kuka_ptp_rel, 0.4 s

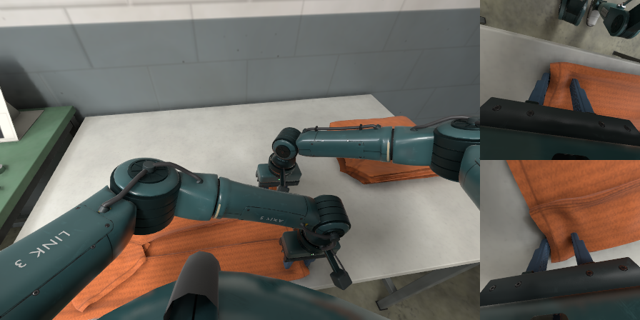R joints 73 35 -102 85 81 -63 -128, 483 -164 815, 0 9 -100, 1 100 9, 40. L joints 70 -23 -111 69 -103 77 98, 286 -177 814, 0 8 -100, 1 100 8, 38. Torso joints 444. Base. Head -9 46. Camera 108 -12 1373, 69 -10 -72, -15 -99 0

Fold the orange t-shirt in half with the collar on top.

R: PTP_REL {A1 -0.47, A2 0.06, A3 0.67, A4 -0.25, A5 0.87, A6 0.69, A7 -0.75}
R: GRIP(31.0)
L: PTP_REL {A1 -0.03, A2 0.07, A3 -0.15, A4 -0.24, A5 0.54, A6 0.81, A7 -0.40}
L: GRIP(29.7)
